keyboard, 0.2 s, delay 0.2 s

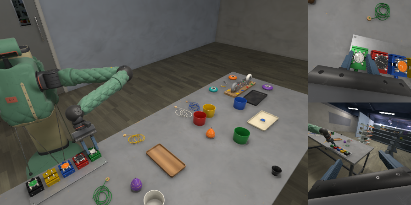R -1054 473 556, 94 7 -33, -27 -44 -86, 110. L -345 720 685, 38 82 -44, -76 1 -65, 38. Base. Camera 768, -2 54 84, 100 4 0

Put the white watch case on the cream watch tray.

L> r4 x14
